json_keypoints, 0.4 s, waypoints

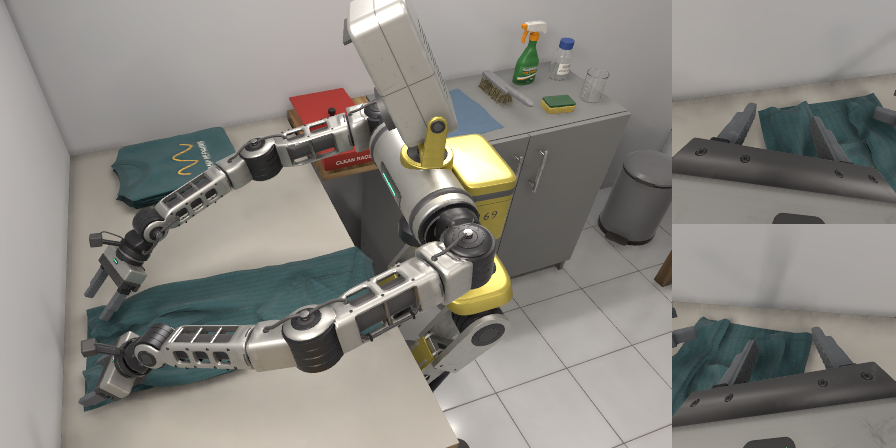R 747 -70 832, 69 35 -64, 44 -90 -2, 75. L 739 129 833, 70 -26 -66, -33 -94 2, 75. Base. Camera 423 779 1748, -18 -71 -68, -97 25 -1
{"right": {"points": [664.2, -111.9, 908.2, 726.1, -27.3, 832.9, 767.5, -112.9, 830.8]}, "left": {"points": [654.9, 160.0, 912.0, 723.7, 84.1, 833.7, 755.0, 173.3, 831.8]}, "base": [0.0, 0.0, 0.000]}

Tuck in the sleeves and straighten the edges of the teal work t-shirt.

{"right": {"points": [663.6, -114.5, 888.3, 724.8, -28.6, 813.0, 767.5, -117.0, 810.9]}, "left": {"points": [654.1, 161.2, 892.2, 722.5, 84.0, 813.9, 754.7, 176.0, 812.0]}, "base": [0.1, 0.0, 0.000]}
